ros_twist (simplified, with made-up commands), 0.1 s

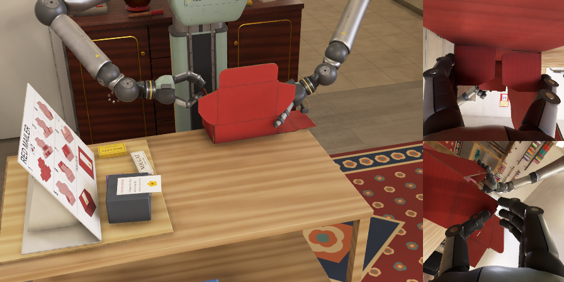R 438 -122 145, 4 99 -12, -59 12 80, 15, tips 0 -16 141, 23 16 145, 0 17 145, -23 18 145. L 472 94 48, -1 -88 -48, 100 -1 -1, 126, tips 0 92 134, 23 -73 146, 0 -72 146, -23 -75 146. Base. Camera 2059 -471 934, -84 20 -51, 24 97 -2

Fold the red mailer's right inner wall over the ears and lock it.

right_twist: {linear: {x: 0.021, y: 0.060, z: -0.014}, angular: {x: -0.06, y: 0.99, z: -0.06}}
right_gripper: {position: 0.028}
right_thumb: {thumb_x: 0.000, thumb_y: -0.015, thumb_z: 0.012}
right_index: {index_x: 0.000, index_y: 0.000, index_z: 0.000}
right_middle: {middle_x: 0.000, middle_y: 0.000, middle_z: 0.000}
right_ring: {ring_x: 0.000, ring_y: 0.000, ring_z: 0.000}
left_twist: {linear: {x: 0.001, y: 0.003, z: -0.001}, angular: {x: 0.00, y: 0.00, z: 0.00}}
left_gripper: {position: 0.126}
left_thumb: {thumb_x: 0.000, thumb_y: 0.000, thumb_z: 0.000}
left_index: {index_x: 0.000, index_y: 0.000, index_z: 0.000}
left_middle: {middle_x: 0.000, middle_y: 0.000, middle_z: 0.000}
left_ring: {ring_x: 0.000, ring_y: 0.000, ring_z: 0.000}
cmd_vel: {linear: {x: 0.000, y: 0.000}, angular: {z: 0.00}}
